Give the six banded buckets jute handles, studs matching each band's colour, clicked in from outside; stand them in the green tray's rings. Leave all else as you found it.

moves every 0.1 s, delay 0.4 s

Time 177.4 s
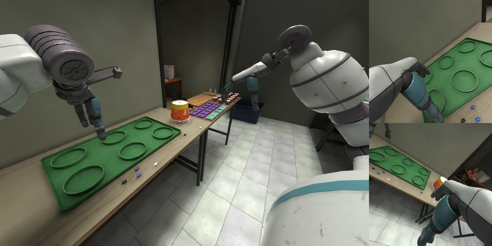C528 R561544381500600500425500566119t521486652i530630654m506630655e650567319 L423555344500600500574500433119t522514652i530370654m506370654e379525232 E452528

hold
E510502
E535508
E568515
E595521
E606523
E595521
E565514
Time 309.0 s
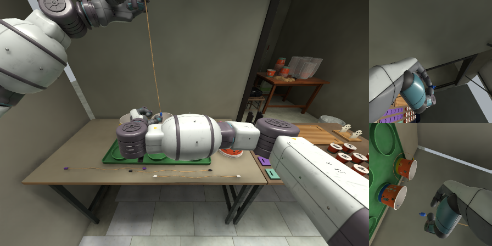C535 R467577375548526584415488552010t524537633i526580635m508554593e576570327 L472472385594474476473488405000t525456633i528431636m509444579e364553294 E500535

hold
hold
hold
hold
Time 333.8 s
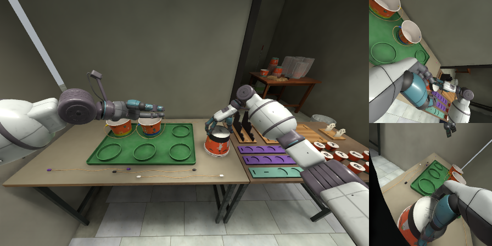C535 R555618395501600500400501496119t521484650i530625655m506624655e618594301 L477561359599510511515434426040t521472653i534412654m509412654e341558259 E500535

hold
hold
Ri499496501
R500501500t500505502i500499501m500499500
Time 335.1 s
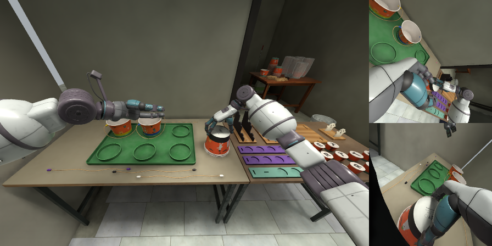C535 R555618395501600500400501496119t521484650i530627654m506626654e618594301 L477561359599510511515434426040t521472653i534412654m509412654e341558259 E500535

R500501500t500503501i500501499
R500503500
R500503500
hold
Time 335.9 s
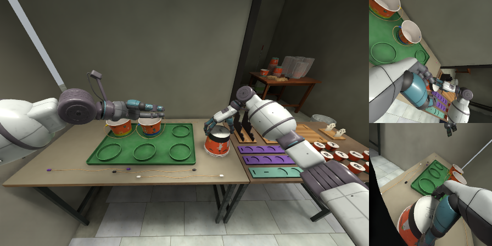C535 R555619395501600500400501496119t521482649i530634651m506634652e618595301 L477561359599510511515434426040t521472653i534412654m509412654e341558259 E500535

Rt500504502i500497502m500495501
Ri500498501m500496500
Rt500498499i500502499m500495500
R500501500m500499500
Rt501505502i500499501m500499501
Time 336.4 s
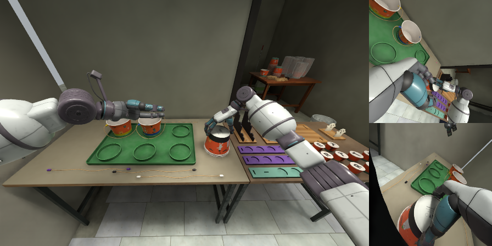C535 R556619395501600500400501496119t521485651i530630653m506630654e617595301 L477561359599510511515434426040t521472653i534412654m509412654e341558259 E500535

Rt500509503i499496502m500498501
Rt500512504i499493503m500497501
Rt500510503m500496501
Ri500494502m500496500
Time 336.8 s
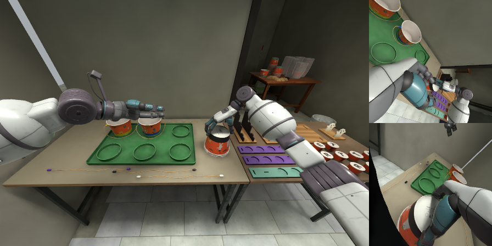C535 R556620395501600500400501496119t521483650i530631653m506627654e617595301 L477561359599510511515434426040t521472653i534412654m509412654e341558259 E500535

R500501500
R500498500
R500493500
R500481500
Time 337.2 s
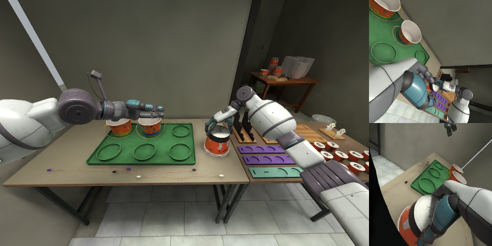C535 R556619395501600500400501496119t521484651i530629654m506627655e618595301 L477561359599510511515434426040t521472653i534412654m509412654e341558259 E500535

R500469500
R500455500
R500447500500501500500
R499444500498503499500
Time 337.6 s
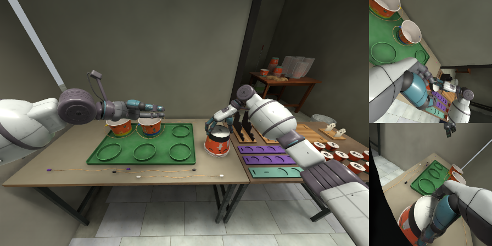C535 R556616395501600500400501496119t521486652i530628654m505627655e617593302 L477561359599510511515434426040t521472653i534412654m509412654e341558259 E500535

R498447499496506498500t500509503i500494502m500494501
R494458499492514495500e497474512
R491470498487522493500
R489481497482529491500e499474509
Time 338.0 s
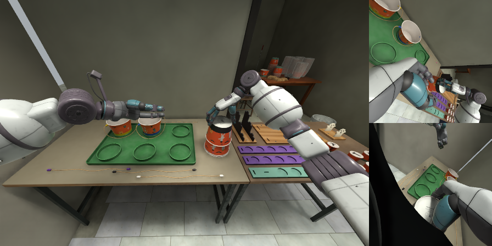C535 R556595395501600499400501498119t521488652i530628654m505626654e617585307 L477561359599510511515434426040t521472653i534412654m509412654e341558259 E500535

R488487496480533491500e501474507
R489489496478534494500e499481506
R490491496477534497500e502482503
R491491496477535499500e506486500
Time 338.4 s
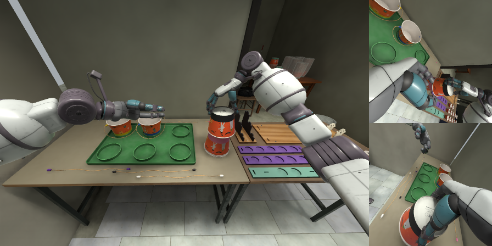C535 R552580393508598479404513526117t521488652i530627655m505625655e616574311 L477561359599509511515434426040t521472653i534412654m509412654e341558259 E500535

R492490495477535502500e507496497
R492493494478535506500t499508502i500495502m501494500
R492494493479535509500 L501499500
R493498491479535511500 L506500500
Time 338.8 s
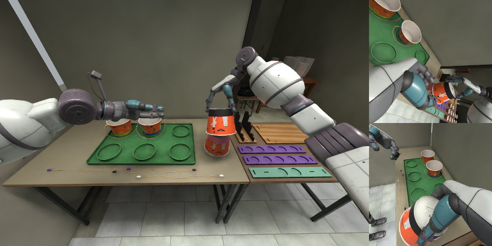C535 R547575390495584447429534561114t522490653i530626655m505624655e616565313 L477561359599509511515434426040t521472653i534412654m509412654e341558259 E500535

R493502489480535514500 L512501501499500500500
R491506488483535517500e532533463 L519501502
R491509487485535519500 L523501502
R490510486487535521500 L519501501
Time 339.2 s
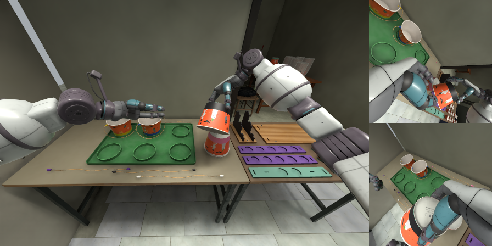C535 R542572386455561435460551576114t521489653i530624655m506623655e622572308 L478561359599510511515434426040t521472653i534412654m509412654e342558260 E500535

R489511485490534522500 L511502501
R487509484493532521500
R486508484495529519500
R487507487497521515500e512522465
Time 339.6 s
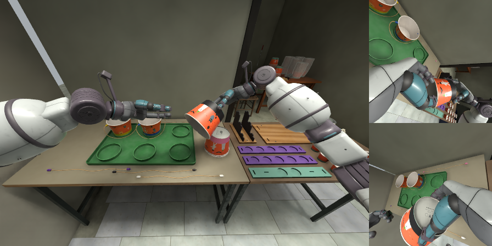C535 R536574382415531458485562577113t520490653i530624656m506622655e636587290 L486562360599510511515433427040t521472653i534412654m509412654e345560267 E500535

R490505491498513510500e504517479 L500500500
R495503497
hold
R500501500500500501500t502508502i499498500m500496500
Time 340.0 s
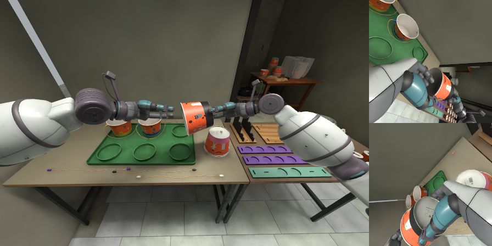C535 R530576378400504495499566575112t520490653i530624656m506622655e645598271 L487562360599510511514434427040t521472653i534412654m509412654e346561268 E500535

hold
hold
hold
hold
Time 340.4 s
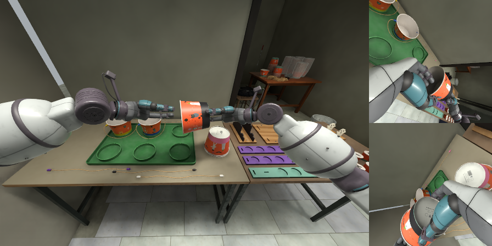C535 R529576377400499500500567574112t521490653i530623656m506622655e646600268 L487562360599510511515433427040t521472653i534412654m509412654e346561268 E500535

L506504499500499498500t500496500i500503500m500503500
L513507499501497495500t500495500i500505500m500505500
L522510499502496493500t500495500
L528509500502496493500t500496500i500505500m500505500
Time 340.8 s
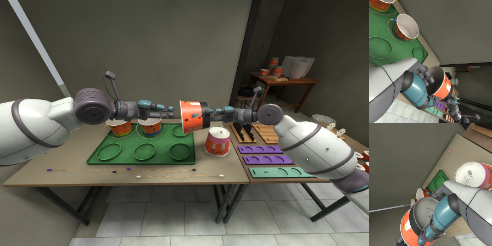C535 R529576377400499500500567575111t522490653i530622656m506621655e646600268 L487562360599510511515433427040t521472653i534412654m509412654e346561268 E500535

L528507501501497495500t500496500i500505500m500505500e516518519
Rt499509502m500498500 L523503502i500505500m500505500
L515500502t500496500i500505500m500505500
L507500501t500496500i500505500m500505500
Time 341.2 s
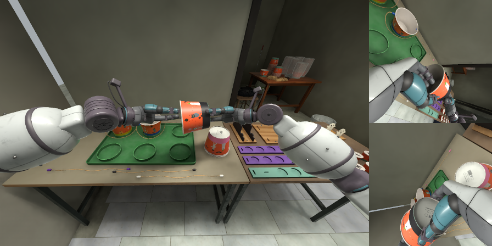C535 R529576377400499500500567575111t522490653i530622656m506621655e646600268 L496565360599501516512434426029t522467653i534417655m509417654e350568272 E500535

Lt500496500i500505500m500505500
Lt500496500i500505500m500505500
Lt499496500i500505500m500505500
R500500500 Lt499496500i500505500m500505500
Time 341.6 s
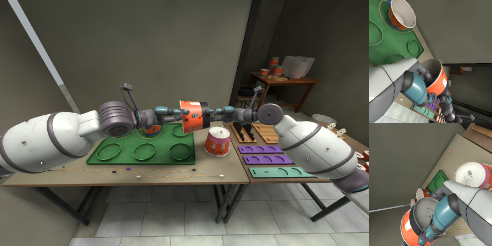C535 R529576376400499500500567575111t521490653i530622656m506621655e645600268 L502566360599499517512434426019t522463653i534423655m509423654e354571277 E500535

Lt500496500i500506500m500505500
Lt500495500i500500499m500505500
Lt500495500i500499500m500505500
Rt501509502i500501500 Lt500495500
